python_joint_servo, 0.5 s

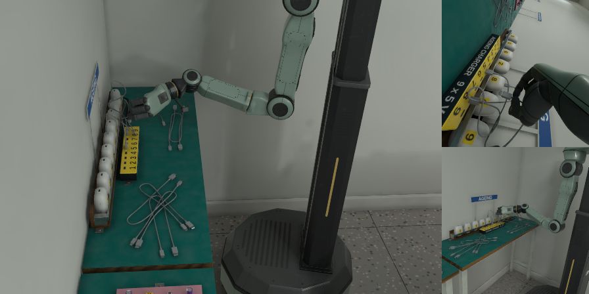R joints -2 -2 108 60 -49 -128, 643 158 141, 93 10 -35, -5 99 16, 0, tips 23 46 129, 26 63 131, 8 54 76, -13 51 68. Torso joints 655. Base. Camera 91 1732 1114, 11 -82 -56, -99 -16 4
arm.servo_j([-0.029, -0.032, 1.886, 1.042, -0.863, -2.226])
arm.gripper.move(0.000)
arm.move_thumb(0.023, 0.046, 0.129)
arm.move_index(0.026, 0.063, 0.131)
arm.move_middle(0.008, 0.054, 0.076)
arm.move_ring(-0.013, 0.051, 0.068)
torso.move(0.655)
base.move(0.000, 0.000, 0.000)

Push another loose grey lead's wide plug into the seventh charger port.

arm.servo_j([-0.014, 0.006, 1.810, 1.159, -0.933, -2.522])
arm.move_thumb(0.023, 0.055, 0.124)
arm.move_index(0.027, 0.054, 0.126)
